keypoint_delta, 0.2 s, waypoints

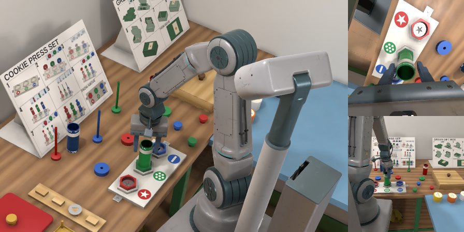R 83 1265 1295, 0 100 0, -100 0 -4, 54. Base. Camera 1367, 9 65 75, 99 -13 0

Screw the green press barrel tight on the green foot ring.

R500500500500500502500500497 B500500500
